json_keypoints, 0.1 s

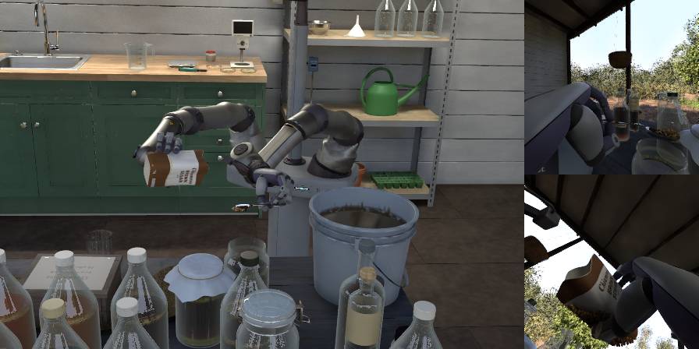R 852 -83 318, 92 38 -11, 4 17 98, 78, tips 18 1 137, 27 97 139, 5 93 138, -16 96 134. L 823 188 227, 76 27 -60, -14 -83 -54, 0, tips 18 -41 112, 24 -58 113, 6 -37 101, -11 -28 77. Camera 2185 616 856, -89 -30 -35, -33 94 3
{"right": {"points": [742.1, -128.4, 330.6, 850.2, -91.0, 269.8, 854.4, -74.3, 366.1], "thumb": [18.5, 0.9, 136.8], "index": [26.7, 97.3, 138.9], "middle": [5.5, 93.1, 138.0], "ring": [-15.8, 96.0, 134.1]}, "left": {"points": [732.3, 156.2, 298.9, 821.7, 180.1, 221.8, 824.4, 196.7, 232.6], "thumb": [17.8, -41.3, 112.0], "index": [23.7, -57.9, 113.2], "middle": [5.5, -36.9, 100.8], "ring": [-10.8, -27.6, 77.4]}}

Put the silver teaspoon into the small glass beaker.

{"right": {"points": [742.0, -128.5, 330.8, 850.6, -89.7, 277.8, 853.9, -75.7, 358.8], "thumb": [17.9, 18.1, 137.0], "index": [26.6, 93.7, 139.2], "middle": [5.5, 84.7, 136.9], "ring": [-15.8, 94.7, 134.1]}, "left": {"points": [752.9, 170.7, 288.6, 840.5, 196.3, 210.1, 843.3, 212.8, 221.1], "thumb": [18.1, -41.5, 111.4], "index": [23.8, -57.2, 112.6], "middle": [5.5, -37.9, 103.5], "ring": [-10.8, -27.8, 78.1]}}
